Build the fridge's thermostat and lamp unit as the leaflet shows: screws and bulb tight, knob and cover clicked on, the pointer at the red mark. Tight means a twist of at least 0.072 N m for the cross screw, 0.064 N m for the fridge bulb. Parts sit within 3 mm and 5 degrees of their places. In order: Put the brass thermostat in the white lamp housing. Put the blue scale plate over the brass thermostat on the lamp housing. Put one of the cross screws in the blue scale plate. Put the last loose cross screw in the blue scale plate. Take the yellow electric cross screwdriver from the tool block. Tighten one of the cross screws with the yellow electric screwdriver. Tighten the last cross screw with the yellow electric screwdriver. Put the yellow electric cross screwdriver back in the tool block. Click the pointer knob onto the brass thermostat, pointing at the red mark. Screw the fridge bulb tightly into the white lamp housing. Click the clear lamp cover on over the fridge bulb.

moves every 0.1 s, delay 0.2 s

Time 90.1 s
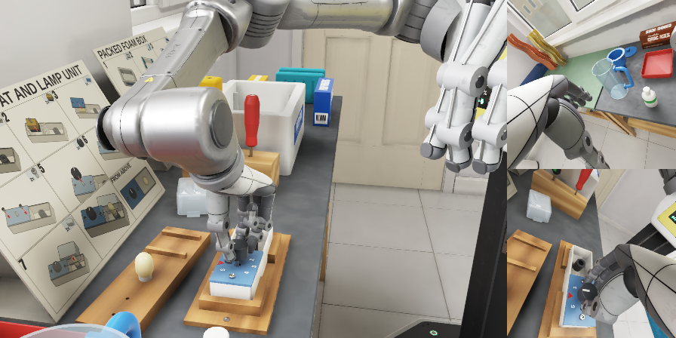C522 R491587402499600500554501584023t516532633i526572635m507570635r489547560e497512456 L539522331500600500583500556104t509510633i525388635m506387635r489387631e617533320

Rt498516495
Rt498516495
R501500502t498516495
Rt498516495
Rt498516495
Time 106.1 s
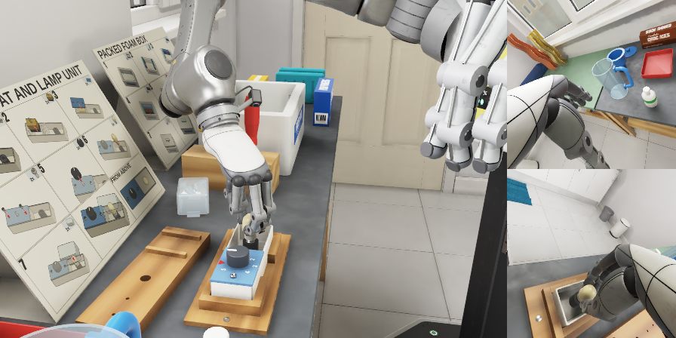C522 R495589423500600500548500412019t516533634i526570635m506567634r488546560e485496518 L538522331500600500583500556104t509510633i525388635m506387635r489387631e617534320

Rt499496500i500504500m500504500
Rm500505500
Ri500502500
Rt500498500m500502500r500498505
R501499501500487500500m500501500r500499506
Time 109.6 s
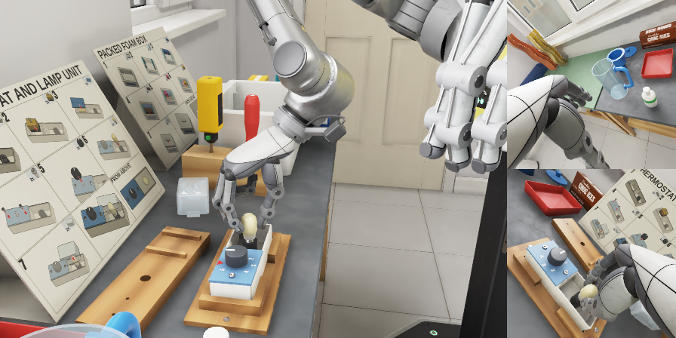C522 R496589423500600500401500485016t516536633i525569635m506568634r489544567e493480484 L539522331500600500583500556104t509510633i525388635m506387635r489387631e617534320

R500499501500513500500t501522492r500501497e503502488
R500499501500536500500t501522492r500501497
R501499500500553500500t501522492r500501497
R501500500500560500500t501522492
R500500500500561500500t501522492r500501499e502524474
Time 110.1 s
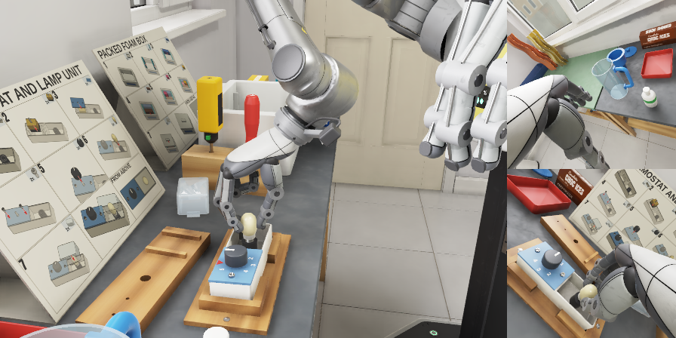C522 R496589424500600500402500518016t516535633i526568635m506567634r489545562e494483476 L539522331500600500583500556104t509510633i525388635m506387635r489387631e617533320

R500500501500562500500t501522492
R500500501500561500500t501522492
R500500501500561500500t501522492
R500500501500561499500t500522492
R500499501499561499500t500522492e490523511
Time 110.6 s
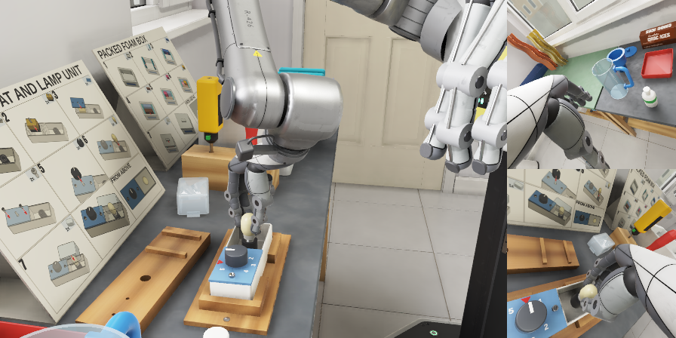C522 R496589423499600500470500595016t516535633i526568635m506566634r489546561e493496469 L539522331500600500583500556104t509510633i525388635m506387635r489387631e617533320

R499499502499561500500t500522492
R499499502499561500500t500522492
R499499502499561499500t500522492
R499499502499562499500t500522492
R499499502499562500500t500522492e487506547
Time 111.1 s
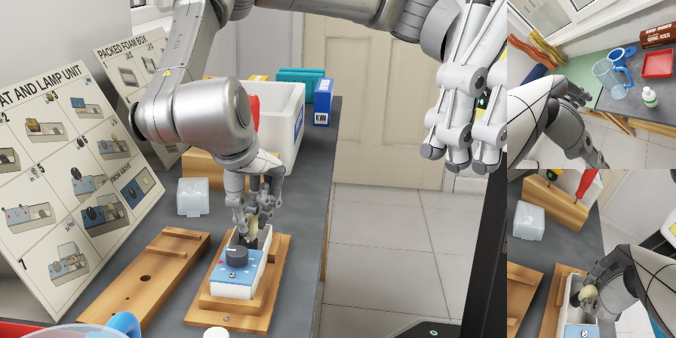C522 R496589423499600500570501571016t516535633i526568635m506566634r489546561e487506480 L539522331500600500583500556104t509510633i525388635m506387635r489387631e617534320

R500499502499561500500t500522492
R500499503498561499500t500522492
R500499503498562499500t500522492e497492556
R500499502499562500500t500522492
R501499502499562500500t500522492
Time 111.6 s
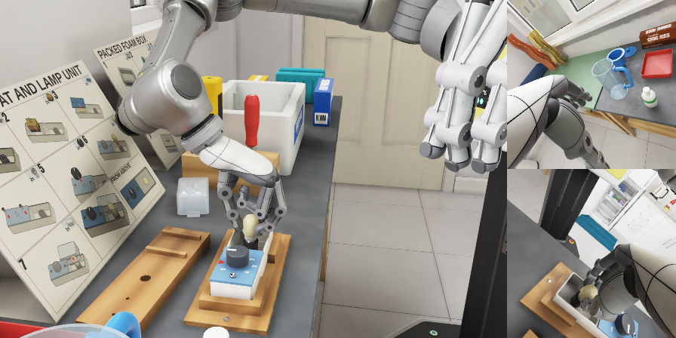C522 R496590423499600501596501470016t516535633i526568635m506566634r489546561e483505507 L539522331500600500583500556104t509510633i525388635m506387635r489387631e617534320

R501498502498548500500t500511497i499494499m500496499
R501498502498525500500t500501500i500500501m500499500
Rt500499500i500501500m500501500
hold
Rt500500499i500501499m500501499
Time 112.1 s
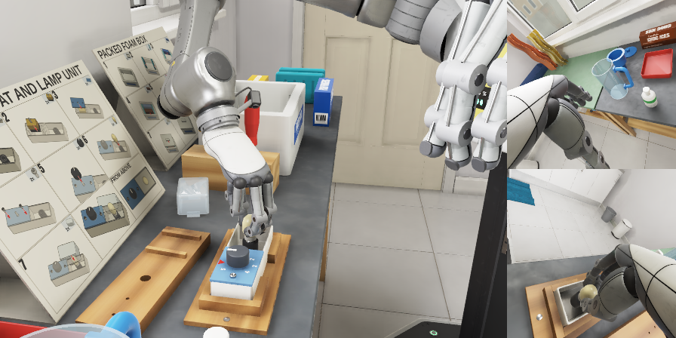C522 R496589424500600500548500412018t516533634i527568636m506567634r489546561e485497519 L539522331500600500583500556104t509510633i525388635m506387635r489387631e617534320

Rt500500499i500501500m500501500
Rt499496500i500504500m500504500
Rm500504500
Ri500502500r500500501
Rt500498500i499500500r500498505
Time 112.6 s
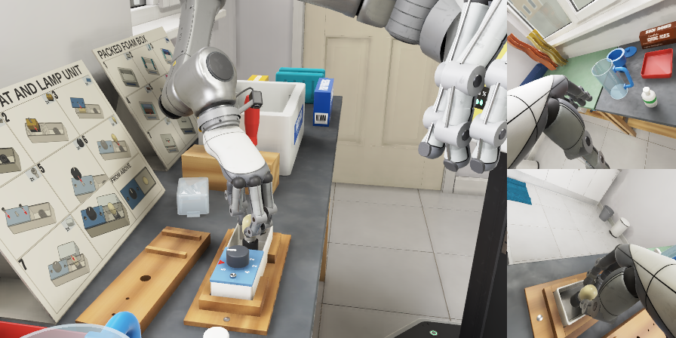C522 R496589424500600500548500412024t515531633i527572635m506571634r489546561e485497519 L538522331500600500583500556104t509510633i525388635m506387635r489387631e617534320

R500499500500487500500i499500500m501501501r500499506
R500499500500464500500i499501500m501501501r500499506
R500500500500446500500t500499501m501501501r500499505
R501500499500440500500r500499504
R501499499501439500500r500499503
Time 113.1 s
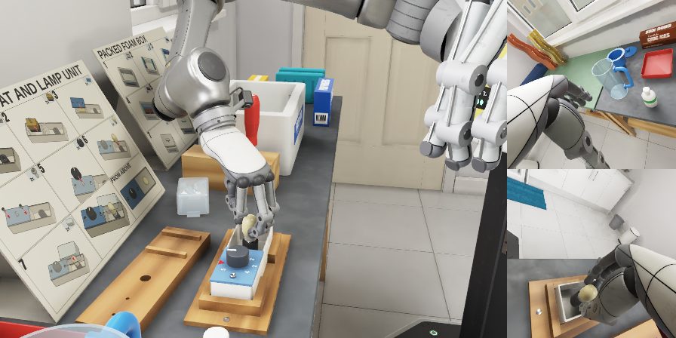C522 R495589424499600500574500432029t515528634i526574635m507573635r489545568e483504513 L539522331500600500583500556104t509510633i525388635m506387635r489387631e617534320

R502499499502439500500e505506438
R502499499502439500500
R502499499501439501500
R502499500501439501500
R501498500501439501500
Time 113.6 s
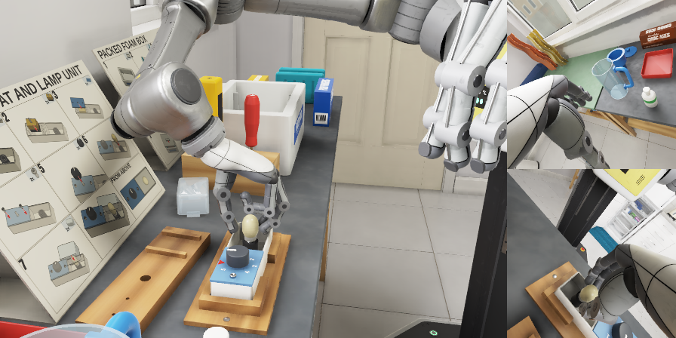C522 R496590423500600499594500534030t515527635i525574635m507574635r489543571e485507486 L538522331500600500583500556104t509510633i525388635m506387635r489387631e617533320

R501498500501439502500e517484460
R502498501501439502500
R502498501501439502500
R501499501501438501500
R500499501501439501500
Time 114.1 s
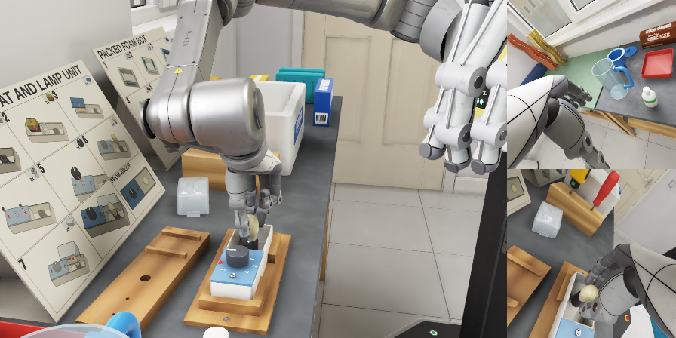C522 R496589423501600499514501599030t515527635i525574635m507574635r489543571e492499471 L539522331500600500583500556104t509510633i525388635m506387635r489387631e617533320

R500499502501439502500e507475500
R501498502500439502500
R501498502500439501500
R500498502500439500500
R500499502500439500500e496480532
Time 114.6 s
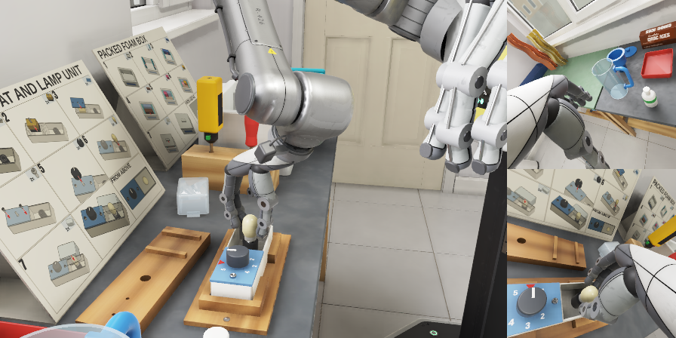C522 R496590423500600500418500558030t515527635i525574635m507574635r489543571e494487473 L539522331500600500583500556104t509510633i525388635m506387635r489387631e617533320

R501498502500452501500t501505500i500498500m500497500
R502498502500475501500t501506500i500494500m500493500
Rt501506500i500491500m500495500
Rt501505500i500496500m500495500
Rt500502499i500501500m500499500
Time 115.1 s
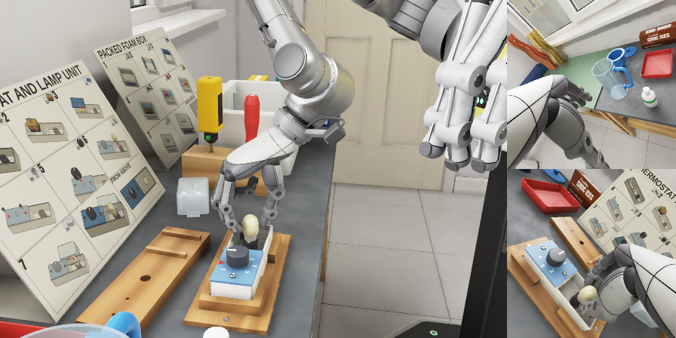C522 R496589424500600501401500485022t515532635i525570635m507569635r489543571e493480484 L539522331500600500583500556104t509510633i525388635m506387635r489387631e617534320

Rt501511497i499497499m500495498r500500499
Rt502520493i499492497m499491496r500500497
Rt502518494
Rt501518495i499491498r500500497
Rt501517495r500500497
